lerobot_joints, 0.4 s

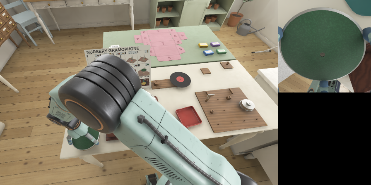R joints -55 46 94 -9 38 131, 299 443 77, 0 -2 -100, 34 -94 2, 136, tips 0 -80 147, 65 36 147, -64 36 148. Torso joints 304. Base. Head -8 54. Camera 43 200 759, 58 -8 -81, -14 -99 0
{"j1.pos": -54.8, "j2.pos": 45.7, "j3.pos": 93.9, "j4.pos": -8.6, "j5.pos": 38.2, "j6.pos": 131.4, "grip.pos": 96, "thumb_x.pos": 0.0, "thumb_y.pos": -80.0, "thumb_z.pos": 146.7, "index_x.pos": 64.8, "index_y.pos": 35.8, "index_z.pos": 147.1, "middle_x.pos": -64.5, "middle_y.pos": 36.0, "middle_z.pos": 147.5, "t1.pos": 303.9, "forward.pos": 0.0, "left.pos": 0.0, "turn_left.pos": 0.0, "pan.pos": -8.1, "tilt.pos": 54.0}

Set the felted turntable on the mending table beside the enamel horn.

{"j1.pos": -54.3, "j2.pos": 50.6, "j3.pos": 93.1, "j4.pos": -9.0, "j5.pos": 33.6, "j6.pos": 138.6, "grip.pos": 85, "thumb_x.pos": 0.0, "thumb_y.pos": -60.0, "thumb_z.pos": 151.0, "index_x.pos": 31.2, "index_y.pos": 18.3, "index_z.pos": 149.4, "middle_x.pos": -31.7, "middle_y.pos": 19.8, "middle_z.pos": 150.5, "t1.pos": 304.0, "forward.pos": 0.0, "left.pos": 0.0, "turn_left.pos": 0.0, "pan.pos": -8.3, "tilt.pos": 54.0}
